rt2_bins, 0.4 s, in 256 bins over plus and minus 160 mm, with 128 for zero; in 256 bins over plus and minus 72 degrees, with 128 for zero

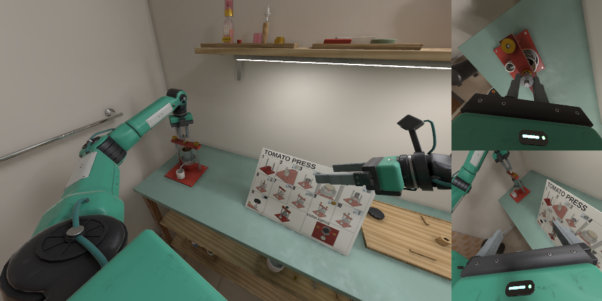R 510 -16 385, 13 81 -58, 91 -33 -25, 110. L 592 639 241, 0 0 -100, 86 -50 0, 27. Base. Camera 128 51 657, 67 45 -58, 56 -83 0

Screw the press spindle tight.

0 128 128 128 128 128 128 0 128 128 127 128 129 43 221 128 128 128
